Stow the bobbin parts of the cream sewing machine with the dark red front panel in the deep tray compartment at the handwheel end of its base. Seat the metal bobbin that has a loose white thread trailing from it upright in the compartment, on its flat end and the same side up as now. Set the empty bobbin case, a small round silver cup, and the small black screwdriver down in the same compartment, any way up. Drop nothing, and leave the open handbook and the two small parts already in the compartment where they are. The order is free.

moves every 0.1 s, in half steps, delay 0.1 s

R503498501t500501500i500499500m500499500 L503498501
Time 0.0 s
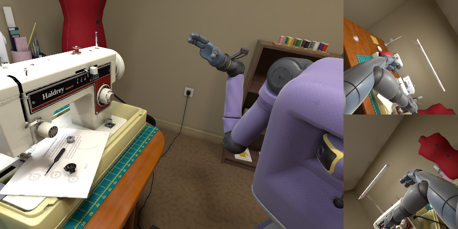C529 R531530426442485420428462558083t517489604i526592607m507592607e578609408 L539492263451483585587479546083t517511604i526408607m507408607e609561212

R495502496503498498500t500511501i500488500m500488500
R484510489507496496500
R467522478514492491500t500515501i500489500m500489500
R452534464519486488500t500513500i500489500m500489500
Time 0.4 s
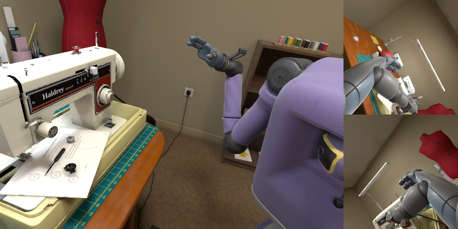C529 R527533423445492417425461554064t517501606i526580607m507580607e578609408 L539492263451483585587479546083t517511604i526408607m507408607e609561212

R441542452524484485500t500513500i500488500m500488500
R439548444524484482500t500512500i500488500m500488500e496500498
R442552437526484481500t500504500i500493500m500493500e496500498
R446554432525484480500t500503500i500495500m500495500e496500498
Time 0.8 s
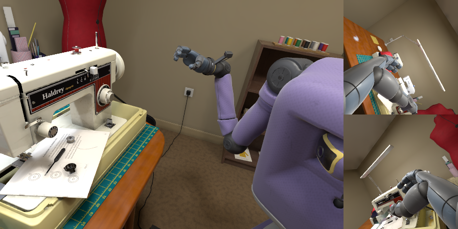C529 R514544411456514411415463537037t517514606i526567607m507567607e578609407 L539492263451483585586479546083t517511604i526408607m507408607e608561212

R447554427525484480500t500502500i500496500m500496500e496498500
R449552423527486479500t500503500e494498501
R454550423527490479500t500507499i500494498m500496499e489496505
R457546421528492480500t500500499i500499500m500499500e484496505
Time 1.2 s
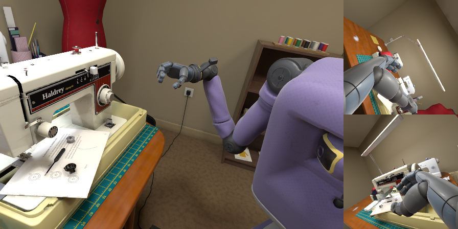C529 R503557394469537412406471521030t517517606i526563607m507563607e577609407 L539492263451483585587479546083t517511604i526408607m507408607e609561212

R462542420529494479500t500499500i500501500m500501500e477494505
R465538422529498479500e470490505
R470534427530502481500t500500501i500501500m500501500e464490506
R474528432531504485500
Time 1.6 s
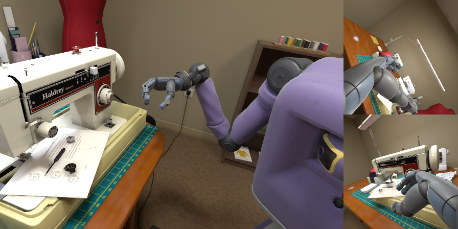C529 R496567378478559423403482514031t517517606i526563607m507563607e571607409 L539492263451483585587479546083t517511604i526408607m507408607e609561212

R476520439532508487500
R479514445532510487500
R482508452531514490500
R485504462531518493500
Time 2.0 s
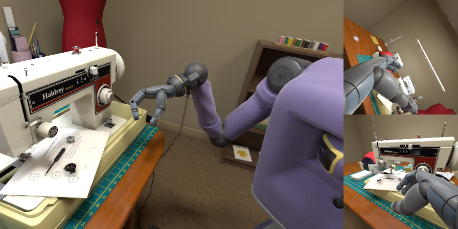C529 R491571367480576438402487516031t517517606i526563607m507563607e563604409 L539492263451483585586479546083t517511604i526408607m507408607e608561212

R489500467530520495500
R492498472529522498500
R493494478526524500500
R496492482524524501500
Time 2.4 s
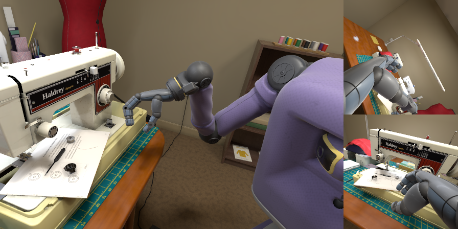C529 R488572360473589463406484531031t517517606i526563607m507563606e549598406 L539492263451483585586479546083t517511604i526408607m507408607e608561212

R497492488522520501500
R499494494514514500500
R501494497508510502500
R499488494505506504500e501512452
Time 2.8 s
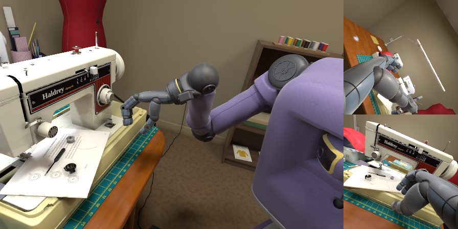C529 R487571359468592477411479540031t517517606i526563607m507563607e543595403 L539492263451483585587479546083t517511604i526408607m507408607e608561212

R495484492504506507500e525536390
R500494496507508503500e547542345
R507502500515514498500e541524370
R507500500521522499500
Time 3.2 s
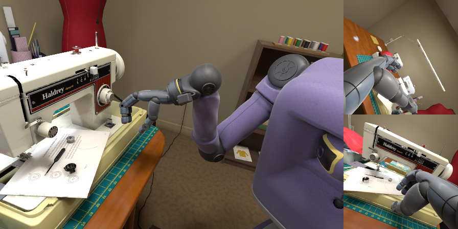C529 R487570358465592482413476543031t517517606i526563606m507563606e548600383 L539492263451483585586479546083t517511604i526408607m507408607e609561212

R504492500523526502500
R503492501525528503500e486490490
R503492498525526503500e493492478
R504494495525522503500e498494475
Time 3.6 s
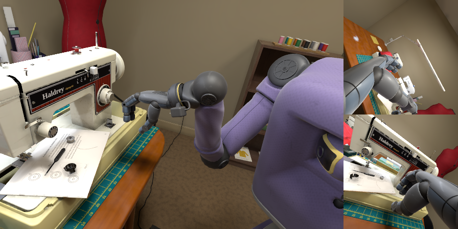C529 R487569358463593506423466554031t517517606i526563606m507563606e549600375 L539492263451483585587479546083t517511604i526408607m507408607e608561212

R504494495523518502500
R503496498517514501500e499496484
R503496501510508501500
hold
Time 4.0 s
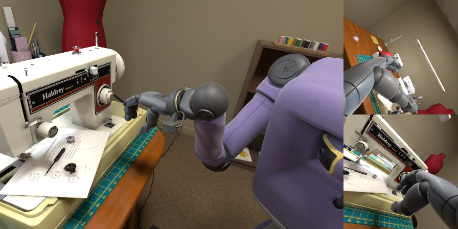C529 R488568358464590525431456557031t517517606i526563606m507563606e549599370 L539492263451483585587479546083t517511604i526408607m507408607e609561212

hold
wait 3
R502496503
hold
hold
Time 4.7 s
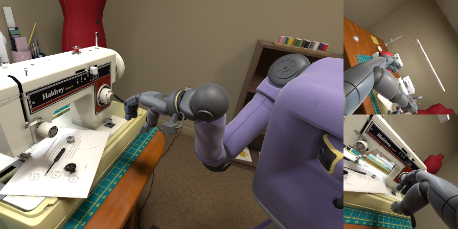C529 R488568358464590525431456557031t517517606i526563606m507563606e548598370 L539492263451483585587479546083t517511604i526408607m507408607e609561212

hold
R487504501499496498500
R468512501497492495500
R444524502496486493500
R427530501496480490500
